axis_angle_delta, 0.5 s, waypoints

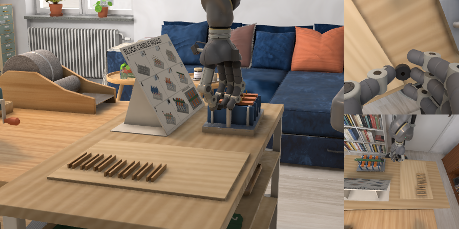R 481 54 916, 0 0 -100, -40 -92 0, 21, tips 0 -21 176, 30 17 177, 0 23 179, -30 15 177. Camera -26 1428 1264, 41 -87 -26, -90 -43 -1

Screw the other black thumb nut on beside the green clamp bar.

position: 0.5 -3.6 1.1; rotation: -0.01 0.01 1.00 22.1; gripper: 0.6; thumb: 0.0 1.0 -0.4; index: 0.0 -0.2 -0.1; middle: 0.0 -1.1 -0.4; ring: 0.0 -0.2 -0.1
